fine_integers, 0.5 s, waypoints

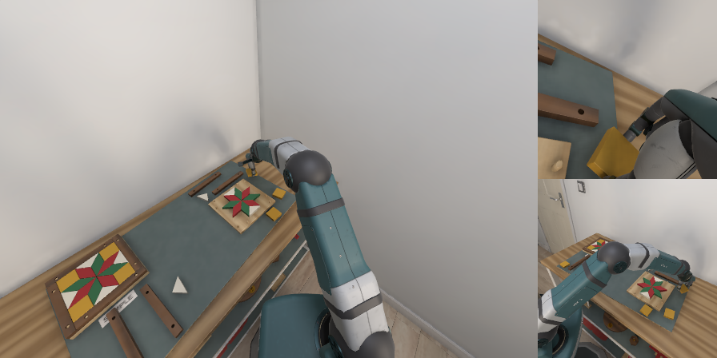R 698 304 57, -1 2 -100, 92 38 0, 29, tips 15 15 124, 15 76 125, 7 43 69. Base. Camera 21 177 680, 71 4 -71, 6 -100 0
69764,30449,5738,-17348,-25980,-200,2935,1471,1507,12398,1481,7560,12513,656,4324,6890,0,0,0

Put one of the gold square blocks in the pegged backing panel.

57879,38761,7827,-12798,-28612,2335,1460,1503,1918,12356,1485,7126,12461,653,4323,6944,3,0,-1
